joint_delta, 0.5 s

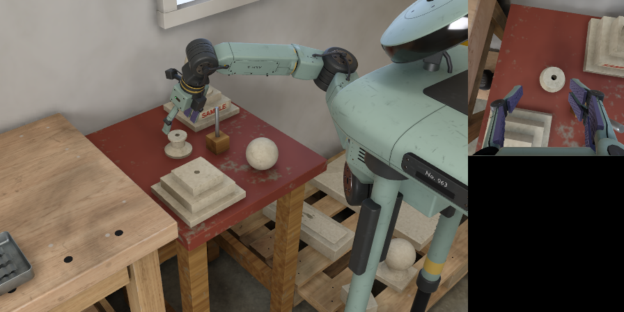R joints 35 102 -74 106 -94 89 59, 755 183 125, 39 10 -91, 24 -97 0, 82. Torso joints 566. Base. Camera -304 741 889, 66 -46 -60, -58 -82 0

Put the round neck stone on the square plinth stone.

R497471470445478465419500 B500500500
